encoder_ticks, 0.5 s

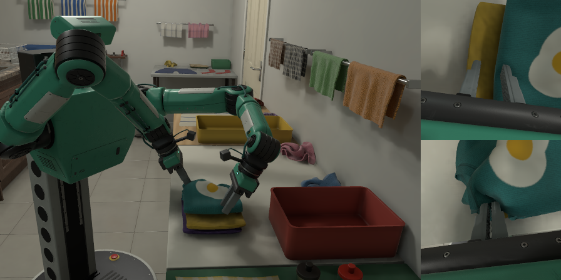R joints 129 0 -120 123 -104 42 92, 425 113 82, 36 30 -88, 64 -77 -1, 4. L joints 97 25 -102 79 -54 83 -92, 606 62 79, -36 -30 -89, -63 78 -1, 30. Torso joints 504. Base. Camera 1054 -715 610, -52 78 -34, 83 56 3
3512,2045,686,3443,859,2522,3091,4,3156,2338,893,2951,1432,2987,999,30,504,0,0,2048

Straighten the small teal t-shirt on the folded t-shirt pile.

3510,2057,678,3444,856,2517,3081,7,3154,2328,894,2938,1432,2988,997,30,505,0,0,2048
